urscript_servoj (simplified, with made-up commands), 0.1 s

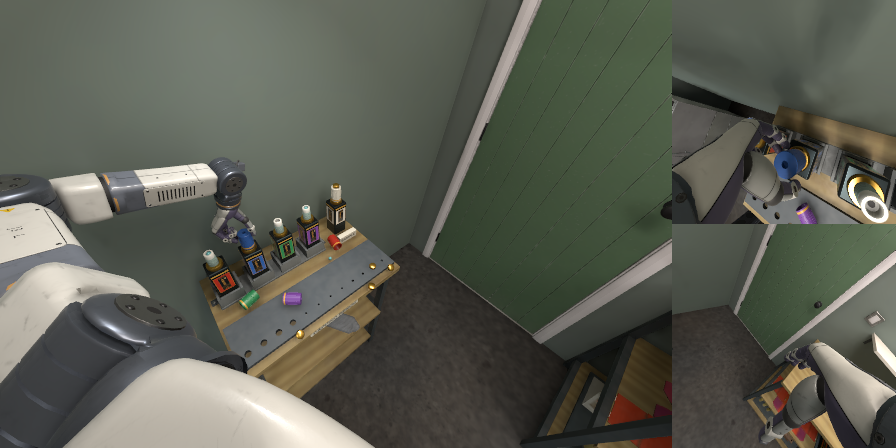R joints -2 142 -33 122 -32 7 163, 427 -456 392, 0 0 -100, 100 0 0, 96, tips 15 -12 123, 21 106 124, 4 106 125, -13 107 122, -28 104 102. L joints 24 89 -41 101 76 -84 137, 396 552 231, 21 -31 -93, 51 -78 38, 48, tips 15 -15 124, 24 -78 126, 6 -78 125, -10 -40 66, -21 -39 59. Torso joints 850. Base. Head 32 44. Camera 120 44 765, 61 38 -69, 53 -85 0
right: servoj([-0.0272, 2.4720, -0.5823, 2.1326, -0.5656, 0.1180, 2.8491])
right: rq_move(0)
right: set_thumb([0.015, -0.012, 0.123])
right: set_index([0.021, 0.106, 0.124])
right: set_middle([0.004, 0.106, 0.125])
right: set_ring([-0.013, 0.107, 0.122])
right: set_little([-0.028, 0.104, 0.102])
left: servoj([0.4228, 1.5590, -0.7103, 1.7543, 1.3186, -1.4743, 2.3844])
left: rq_move(128)
left: set_thumb([0.015, -0.015, 0.124])
left: set_index([0.024, -0.078, 0.126])
left: set_middle([0.006, -0.078, 0.125])
left: set_ring([-0.010, -0.040, 0.066])
left: set_little([-0.021, -0.039, 0.059])
set_torso([0.850])
set_base([0.000, 0.000, 0.0000])
set_head([0.5586, 0.7680])

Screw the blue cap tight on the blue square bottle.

left: servoj([0.4392, 1.5077, -0.6849, 1.7154, 1.3774, -1.5779, 2.7695])
set_base([0.000, 0.000, -0.0004])
